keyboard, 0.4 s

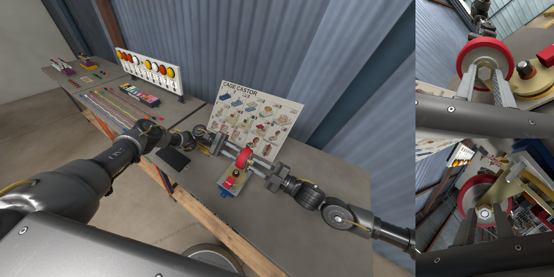R 192 487 325, -77 0 64, -38 80 -47, 27. L 128 487 377, 78 -1 -62, -40 76 -51, 27. Base. Camera 597, 0 72 70, 100 0 0

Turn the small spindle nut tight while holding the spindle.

R> a2 r2 i29 l23 L> d1 k15 j12
